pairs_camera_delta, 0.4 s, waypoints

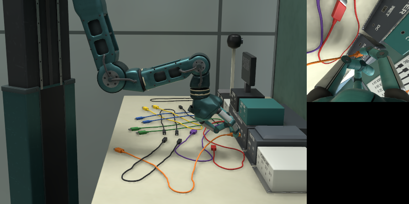R 242 99 1364, 68 71 17, 73 -67 -13, 25, tips 0 29 107, 12 7 150, -16 9 151. Base. Camera 480, 1 -97 -23

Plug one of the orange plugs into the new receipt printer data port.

position x=+3 y=-1 z=-1 rotation rx=+0.1 ry=+1.5 rz=+0.4 grip=-15 thumb thumb_x=+0 thumb_y=+0 thumb_z=-1 index index_x=-13 index_y=-8 index_z=-8 middle middle_x=+12 middle_y=-7 middle_z=-7 | base forward=+0 left=+0 turn_left=+0.0
